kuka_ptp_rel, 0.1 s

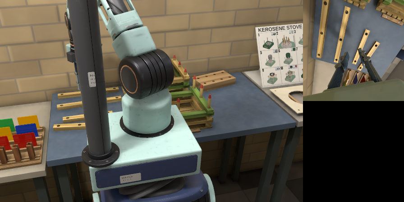R joints -26 39 -9 100 9 42 67, 506 166 130, -1 0 -100, -82 -57 1, 37. Torso joints 399. Base. Camera -652 138 726, 84 -19 -51, -22 -98 -1

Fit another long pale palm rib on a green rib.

PTP_REL {A1 0.00, A2 1.91, A3 -0.79, A4 -2.24, A5 1.15, A6 0.68, A7 2.88}
